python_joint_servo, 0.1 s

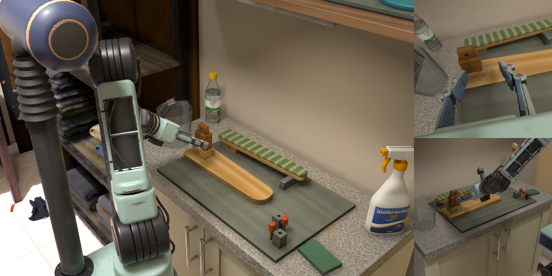R joints -72 15 -11 125 -81 44 124, 432 330 127, 81 -1 -59, 3 -100 6, 74. Torso joints 277. Base. Camera -314 -647 865, 54 66 -51, 77 -64 -1
arm.servo_j([-1.262, 0.270, -0.197, 2.188, -1.417, 0.764, 2.166])
arm.gripper.move(0.074)
torso.move(0.277)
base.move(0.000, 0.000, 0.000)

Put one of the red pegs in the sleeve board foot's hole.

arm.servo_j([-1.157, 0.164, -0.187, 2.162, -1.133, 0.679, 1.763])
